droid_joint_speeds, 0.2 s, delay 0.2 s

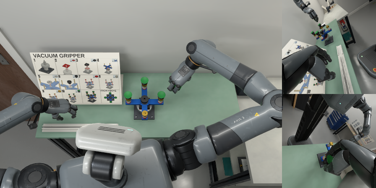R joints 39 108 -45 118 141 -74 -102, 398 -335 224, 10 3 -99, -42 91 -1, 23, tips 16 26 123, 25 66 124, 6 66 124, -13 41 60. L joints 73 94 -89 133 116 -38 -48, 415 185 152, -1 0 -100, -9 100 0, 36, tips 17 -20 124, 26 -72 124, 6 -73 124, -13 -41 67. Torso joints 746. Camera -40 -46 1141, 43 -12 -89, -25 -97 0

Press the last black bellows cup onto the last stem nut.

[0.40, -0.51, -0.07, 0.52, -0.23, -0.11, 0.37, 0.91, 0.000, 0.000, 0.000, 0.000, 0.000, 0.000, 0.000, 0.000, 0.000, 0.000, 0.000, 0.000, -0.01, -0.01, -0.01, -0.01, -0.01, 0.01, 0.00, 0.63, 0.000, 0.000, 0.000, 0.000, 0.000, 0.000, 0.000, 0.000, 0.000, 0.000, 0.000, 0.000, 0.005]
